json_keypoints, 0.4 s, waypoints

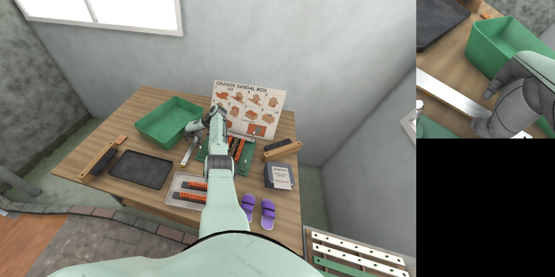R 630 422 36, -10 4 -99, -16 99 5, 21, tips 19 28 149, 20 84 150, 8 52 89, -13 48 79. Base. Head 28 48. Camera 100 37 784, 59 31 -74, 47 -88 0
{"arm": {"points": [641.9, 417.1, 155.3, 633.7, 401.2, 34.9, 627.1, 441.9, 37.1], "thumb": [19.4, 28.0, 148.7], "index": [19.8, 84.3, 150.0], "middle": [8.4, 52.3, 89.4], "ring": [-13.3, 48.4, 79.3]}, "base": [0.0, 0.0, 0.000], "head": [0.488, 0.837]}

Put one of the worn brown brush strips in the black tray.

{"arm": {"points": [641.7, 418.0, 237.6, 633.3, 402.2, 117.1, 626.8, 442.6, 119.3], "thumb": [19.9, 28.5, 148.7], "index": [19.6, 84.1, 150.0], "middle": [8.3, 52.4, 89.6], "ring": [-13.4, 49.0, 78.6]}, "base": [-0.1, 0.0, 0.000]}
